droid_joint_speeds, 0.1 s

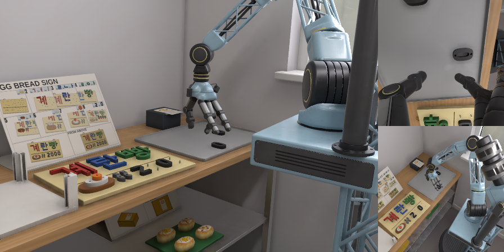R joints 58 42 50 117 -47 43 -145, 601 -182 82, 0 1 -100, -97 23 0, 67, tips 0 -47 176, 30 124 157, 0 44 178, -30 123 159. Torso joints 531. Camera -266 1140 490, 55 -80 -25, -82 -58 3

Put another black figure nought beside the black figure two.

[0.26, 0.16, -0.06, -0.35, 0.05, 0.14, -0.44, 0.56, 0.000, 0.000, 0.000, 0.000, 0.000, 0.000, 0.000, 0.000, 0.000, 0.000, 0.000, 0.000, 0.000]
